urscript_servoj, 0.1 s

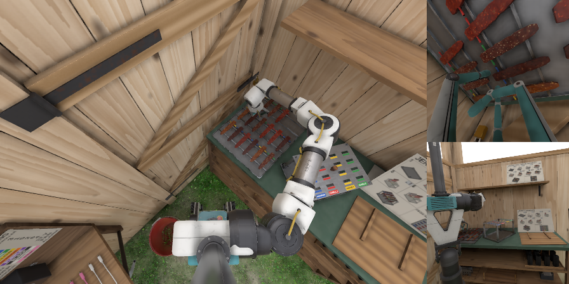R joints 99 35 -119 71 -100 67 148, 702 -296 41, 27 -29 -92, 32 93 -20, 52, tips 0 -26 199, -38 -22 122, -23 13 199. Torso joints 391. Base. Camera 54 -9 1033, 41 0 -91, -1 -100 0
servoj([1.7342, 0.6180, -2.0727, 1.2385, -1.7527, 1.1668, 2.5754])
rq_move(179)
set_thumb([0.000, -0.026, 0.199])
set_index([-0.038, -0.022, 0.122])
set_middle([-0.023, 0.013, 0.199])
set_torso([0.391])
set_base([0.000, 0.000, 0.0000])

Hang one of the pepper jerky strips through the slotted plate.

servoj([1.7021, 0.6016, -2.0719, 1.2108, -1.7609, 1.1422, 2.5700])
